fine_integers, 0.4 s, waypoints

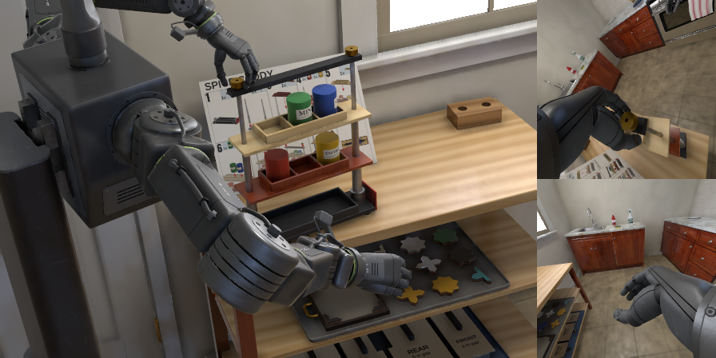R 370 -329 303, 46 54 -71, 77 -64 0, 24, tips 13 21 104, 18 58 106, 3 58 105, -11 58 103, -23 60 91. L 439 254 420, -1 2 -100, -61 79 3, 38, tips 12 -14 105, 17 -65 105, 4 -65 106, -11 -63 102, -23 -65 92. Base. Camera -359 -1280 1234, 41 74 -52, 84 -53 -9
37044,-32924,30289,-23928,-11160,-9904,2389,1273,2115,10445,1784,5758,10560,298,5772,10507,-1080,5792,10250,-2300,5963,9147,43908,25358,41955,10190,-29672,-395,3815,1217,-1386,10467,1721,-6462,10515,360,-6460,10590,-1095,-6319,10248,-2313,-6480,9209,0,0,0

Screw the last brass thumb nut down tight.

37059,-32979,30271,-23929,-11149,-9902,2389,1273,2116,10445,1784,5758,10560,298,5772,10507,-1080,5792,10250,-2300,5963,9147,44068,25113,42126,22111,-22275,-72,3723,1215,-1479,10467,1715,-6523,10525,359,-6441,10490,-1092,-6412,10241,-2313,-6564,9200,1,-4,0
